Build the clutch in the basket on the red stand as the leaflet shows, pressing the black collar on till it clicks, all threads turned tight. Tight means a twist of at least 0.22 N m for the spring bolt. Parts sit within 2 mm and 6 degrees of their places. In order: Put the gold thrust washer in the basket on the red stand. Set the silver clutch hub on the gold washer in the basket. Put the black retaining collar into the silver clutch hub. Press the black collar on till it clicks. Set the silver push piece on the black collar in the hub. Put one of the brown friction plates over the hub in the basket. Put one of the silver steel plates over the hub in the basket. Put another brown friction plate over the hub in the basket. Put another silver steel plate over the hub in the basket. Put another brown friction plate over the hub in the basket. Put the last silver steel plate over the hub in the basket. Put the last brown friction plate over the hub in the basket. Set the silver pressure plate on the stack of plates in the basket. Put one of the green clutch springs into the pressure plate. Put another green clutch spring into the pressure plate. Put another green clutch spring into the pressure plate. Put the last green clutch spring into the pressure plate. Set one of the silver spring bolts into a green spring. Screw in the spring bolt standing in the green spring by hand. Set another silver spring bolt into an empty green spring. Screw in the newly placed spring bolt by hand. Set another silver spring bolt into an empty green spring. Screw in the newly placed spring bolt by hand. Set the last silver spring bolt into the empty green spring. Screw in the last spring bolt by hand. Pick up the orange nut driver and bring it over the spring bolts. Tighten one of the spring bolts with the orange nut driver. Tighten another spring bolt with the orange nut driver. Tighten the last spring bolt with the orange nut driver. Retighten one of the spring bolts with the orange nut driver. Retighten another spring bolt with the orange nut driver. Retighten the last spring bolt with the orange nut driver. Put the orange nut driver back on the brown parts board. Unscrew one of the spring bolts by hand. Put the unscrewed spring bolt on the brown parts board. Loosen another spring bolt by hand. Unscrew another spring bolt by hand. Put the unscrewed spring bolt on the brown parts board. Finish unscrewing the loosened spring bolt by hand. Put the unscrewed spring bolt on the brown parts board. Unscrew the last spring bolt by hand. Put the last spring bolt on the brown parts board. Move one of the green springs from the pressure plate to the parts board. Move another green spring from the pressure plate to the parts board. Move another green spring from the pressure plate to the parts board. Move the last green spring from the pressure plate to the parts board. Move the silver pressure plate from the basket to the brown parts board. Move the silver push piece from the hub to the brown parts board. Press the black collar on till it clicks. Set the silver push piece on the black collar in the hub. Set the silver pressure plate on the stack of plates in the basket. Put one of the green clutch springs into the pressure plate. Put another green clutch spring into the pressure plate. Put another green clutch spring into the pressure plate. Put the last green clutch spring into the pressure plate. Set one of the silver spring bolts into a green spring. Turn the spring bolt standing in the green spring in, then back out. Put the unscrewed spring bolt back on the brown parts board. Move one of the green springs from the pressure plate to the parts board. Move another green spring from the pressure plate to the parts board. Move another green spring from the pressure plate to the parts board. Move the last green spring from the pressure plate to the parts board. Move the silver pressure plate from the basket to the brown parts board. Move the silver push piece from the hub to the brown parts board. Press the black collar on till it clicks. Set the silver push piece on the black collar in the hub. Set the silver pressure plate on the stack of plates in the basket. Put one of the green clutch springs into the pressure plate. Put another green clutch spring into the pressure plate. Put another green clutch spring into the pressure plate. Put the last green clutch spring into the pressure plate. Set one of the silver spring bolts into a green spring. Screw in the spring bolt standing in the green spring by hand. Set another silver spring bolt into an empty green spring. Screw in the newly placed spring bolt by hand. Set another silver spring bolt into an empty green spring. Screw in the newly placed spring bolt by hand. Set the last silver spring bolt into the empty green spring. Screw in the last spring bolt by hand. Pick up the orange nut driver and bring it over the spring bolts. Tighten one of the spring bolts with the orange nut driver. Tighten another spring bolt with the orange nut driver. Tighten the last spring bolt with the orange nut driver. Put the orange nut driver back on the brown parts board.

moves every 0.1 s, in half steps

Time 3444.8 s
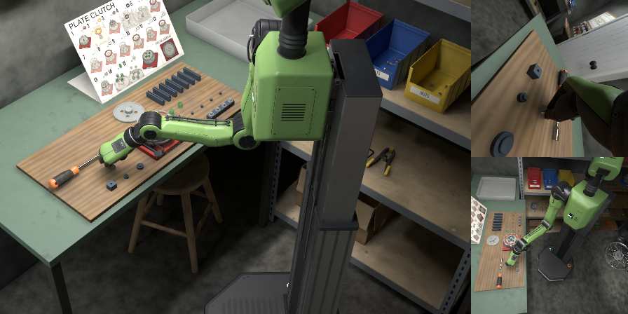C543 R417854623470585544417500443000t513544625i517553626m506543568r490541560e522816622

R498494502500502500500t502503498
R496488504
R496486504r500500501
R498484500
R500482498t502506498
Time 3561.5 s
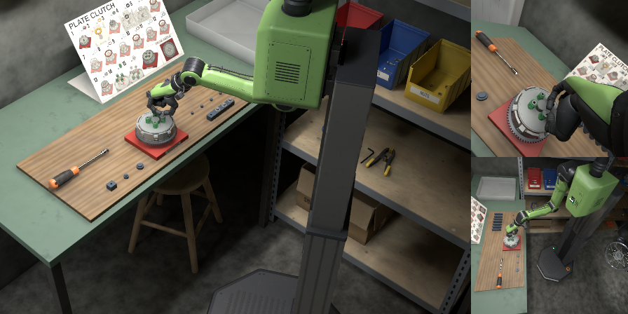C543 R456832658500600500410500544000t514535607i522554609m507545570r490541562e551790636

Rt506508496i498494496
hold
hold
Rt502499499i499502499
Rt503498499i499505500
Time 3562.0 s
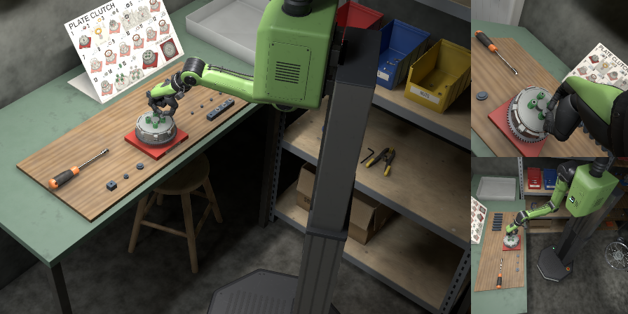C543 R457832658500600500410500544000t517535607i519555609m507545570r490541562e551790636

Rt502497499
Rt498498500i503504500
Rt493500500i507500499
Rt490501500i508497499
Rt492502500i506496500
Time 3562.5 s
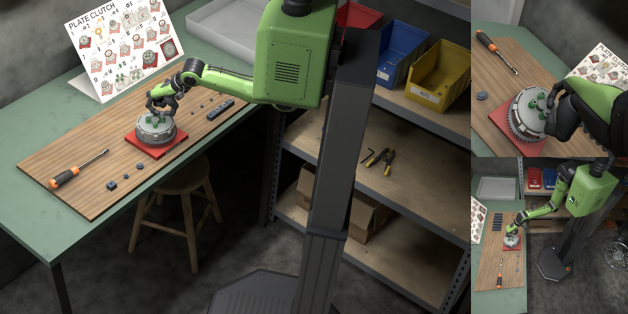C543 R457832658500600500410500544003t512533606i525558608m507545570r490541562e551790636

Rt497504500i501495500
Rt503507499i497493498
Rt506509498i495491497
Rt507506498
hold
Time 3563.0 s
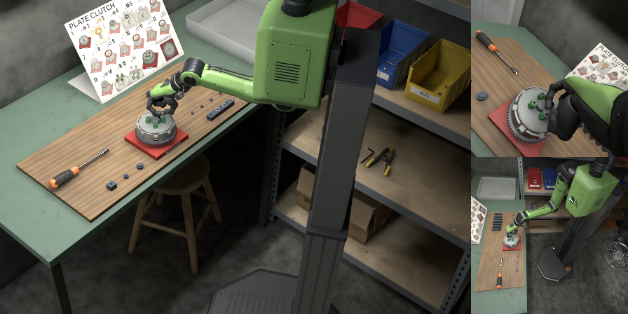C543 R456832658500600500410500544000t510538607i525553609m507545570r490541562e551790636

Ri496494496
Rt507505497
hold
Rt507506496i497494496
Rt507506496
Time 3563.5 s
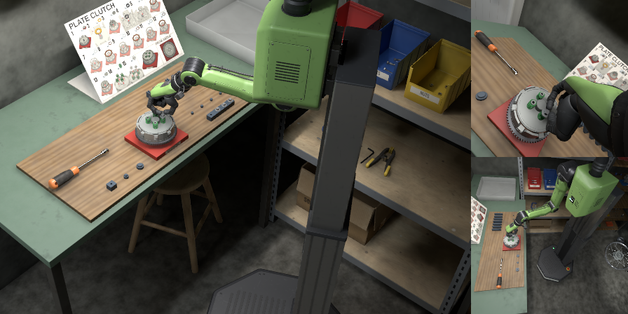C543 R457832658500600500410500544000t513537607i522554609m507545570r490541562e551790636

Rt507506496
Rt507506497
Rt505497500i500502500
Rt505496500i499505500
Rt505496500i499507500
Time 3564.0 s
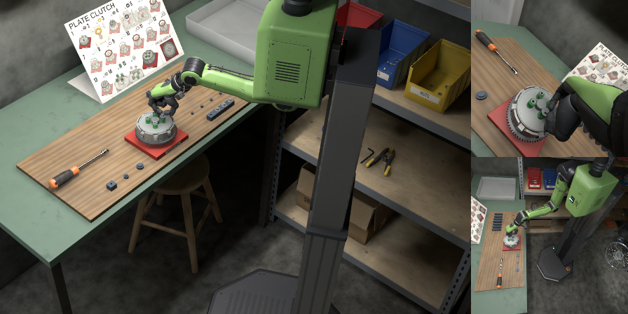C543 R457832658500600500410500544000t517535606i519555608m507545570r490541562e551790636

Rt500498500i501505501
Rt495499500i505501500
Rt491501500i508498500
Rt491502500i508496500
Rt495503500i504496500
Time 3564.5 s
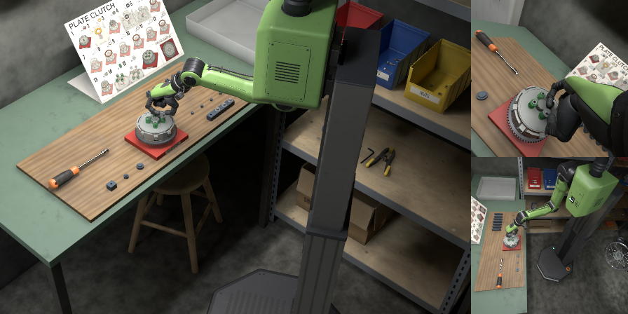C543 R457832658500600500410500544002t510534606i526558608m507545570r490541562e551790636

Rt501505499i498494498
Rt505508498i494491497
Rt506508498i495491497
Rt506505498i497493497
Ri497494496
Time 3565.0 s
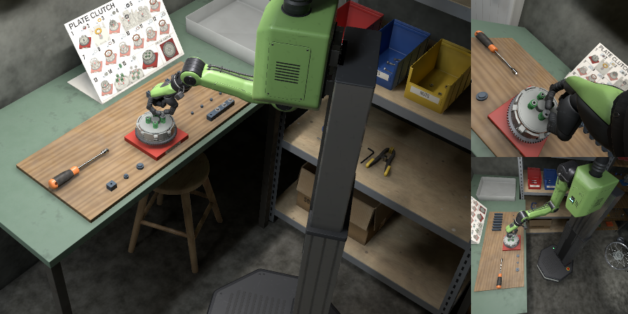C543 R456832658500600500410500544000t511537607i525553609m507545570r490541562e551790636

Rt506506497
Rt507506497
Ri497494496
Rt507506496
Rt508507496i498494496
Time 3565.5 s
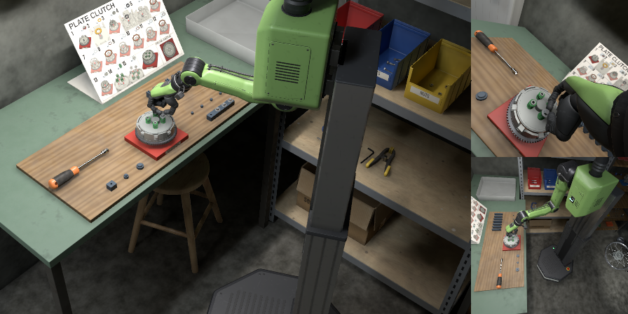C543 R457832658500600500410500544000t513537606i521554609m507545570r490541562e551790636

hold
hold
Rt505497500i499504500
Rt505496500i499506500
Rt503496500
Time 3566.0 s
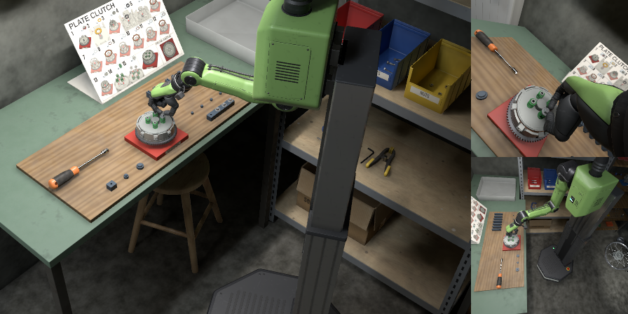C543 R457832658500600500410500544001t518535606i519556608m507545570r490541562e551790636

Rt497498500i503503500
Rt492500500i506500500
Rt491501500i509497500
Rt494502500i506496500
Rt499504500i501494499
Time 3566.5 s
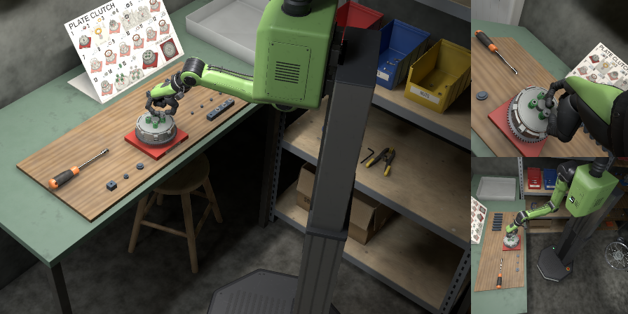C543 R457832658500600500410500544002t509534606i527557608m507545570r490541562e551790636

Rt504507499i496492498
Rt506509498i495491497
Rt506506498i496494497
hold
Rt506506497i495494496
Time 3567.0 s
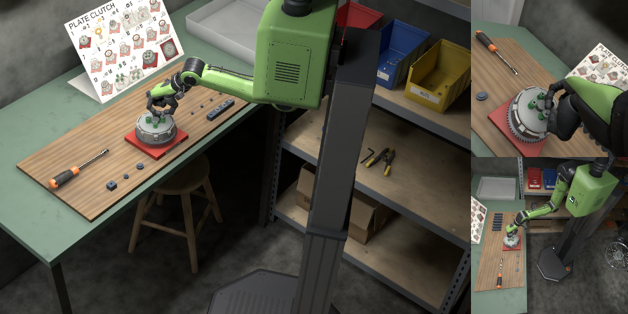C543 R456832658500600500410500544000t511537607i525553609m507545570r490541562e551790636

Rt507506497
Rt507506496i496494495
Rt507506496i498494496
Rt507507496
hold
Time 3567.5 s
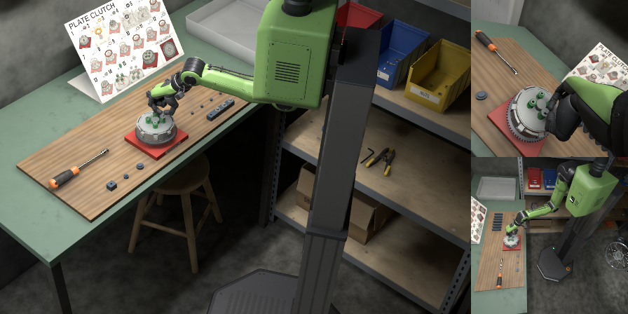C543 R457832659500600500410500544000t514537606i520554608m507545570r490541562e551790636

hold
Rt504498500i499502500
Rt505496500i499505500
Ri498506500
Rt499498499i501504500
Rt494500500i506501500
